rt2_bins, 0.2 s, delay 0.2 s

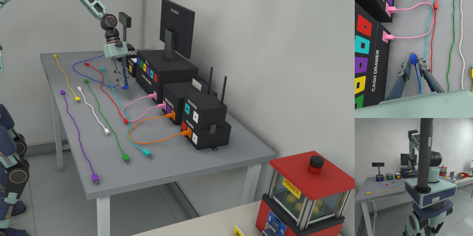R 601 -233 931, 14 -42 -90, -95 -31 -1, 21. Base. Camera 154 -1706 1547, 40 79 -46, 91 -41 8

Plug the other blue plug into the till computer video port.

0 130 142 134 128 128 156 255 128 128 128
